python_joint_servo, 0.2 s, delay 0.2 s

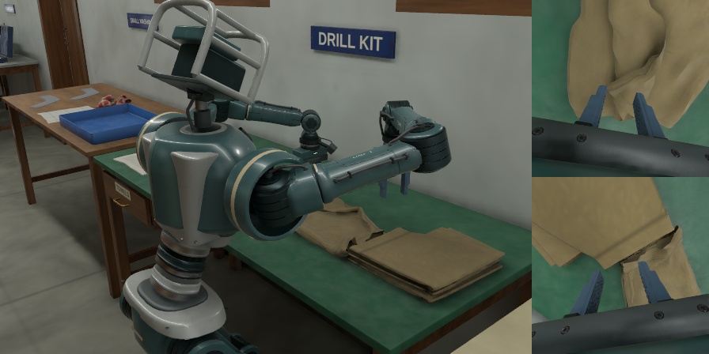R joints 107 30 -101 87 -75 89 -15, 503 -136 979, -1 0 -100, -94 34 1, 50. L joints 99 39 -110 77 101 -79 -55, 547 254 878, -2 0 -100, -100 1 2, 39. Torso joints 340. Base. Camera -523 -1006 1519, 54 76 -35, 81 -59 -4
right.servo_j([1.865, 0.532, -1.769, 1.521, -1.313, 1.547, -0.262])
right.gripper.move(0.050)
left.servo_j([1.726, 0.678, -1.920, 1.345, 1.755, -1.372, -0.959])
left.gripper.move(0.039)
torso.move(0.340)
base.move(0.000, 0.000, 0.000)

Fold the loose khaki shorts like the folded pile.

right.servo_j([1.867, 0.531, -1.768, 1.519, -1.311, 1.550, -0.262])
left.servo_j([1.748, 0.682, -1.949, 1.343, 1.776, -1.349, -0.971])
torso.move(0.338)
